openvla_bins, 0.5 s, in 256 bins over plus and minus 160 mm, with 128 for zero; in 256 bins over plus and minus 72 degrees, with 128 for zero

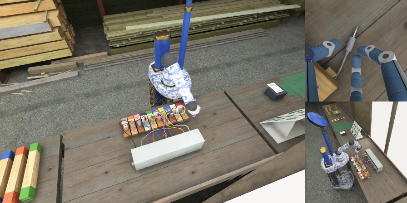R 349 83 1269, 36 26 89, 67 60 -45, 25, tips 0 -39 147, 10 5 147, -10 6 147. Base. Camera 1092, -3 -64 -77

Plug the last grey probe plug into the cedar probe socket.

133 143 153 128 124 122 18 128 135 128 123 125 128 133 125 128 128 128 128
